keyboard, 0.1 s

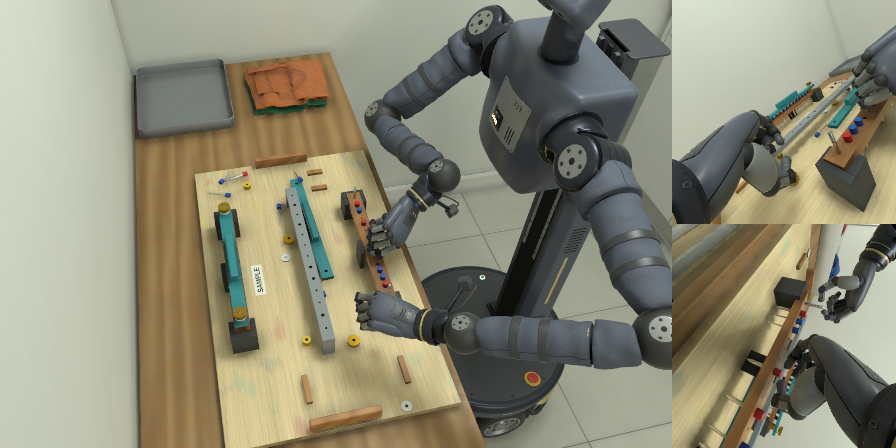R 81 1051 892, -82 55 16, -11 12 -99, 9, tips 18 30 107, 17 65 108, 6 44 74, -10 41 65, -22 39 59. L 80 1040 687, -41 84 35, 82 51 -27, 9, tips 17 -30 107, 18 -64 108, 6 -43 74, -10 -40 66, -21 -40 59. Base. Camera 1143, 1 75 67, 100 -1 0

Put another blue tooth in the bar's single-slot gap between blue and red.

R> a16 r9 w10 k1 l1 L> x1
